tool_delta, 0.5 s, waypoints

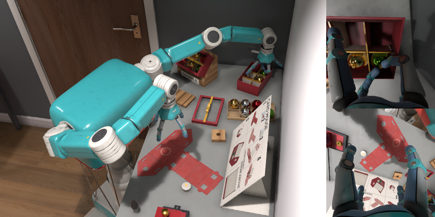R -73 1074 986, 0 100 0, 63 0 78, 126, tips 0 -73 123, 72 0 123, 0 72 123, -72 0 123. L 412 1287 1538, 1 100 0, -21 0 98, 9, tips 0 11 111, 94 0 110, 0 -11 111, -93 0 112. Base. Camera 1341, -7 70 71, 100 9 0

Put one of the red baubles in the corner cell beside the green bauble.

L500499479500500500501t500500500i502500498m500500500r496500497 B500500500
